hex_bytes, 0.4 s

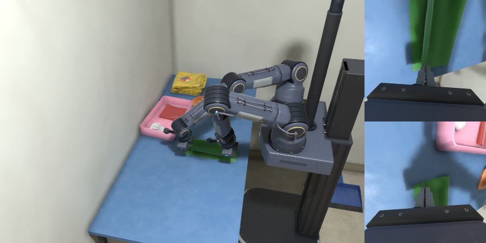R -11 1122 1264, 12 90 41, 25 -43 87, 2. L 217 1120 1204, 25 89 37, 24 -43 87, 2. Base. Camera 1159, -2 60 80, 100 3 0

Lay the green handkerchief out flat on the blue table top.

7FF759894806802804CD880F7628957FE804800CD5800800800
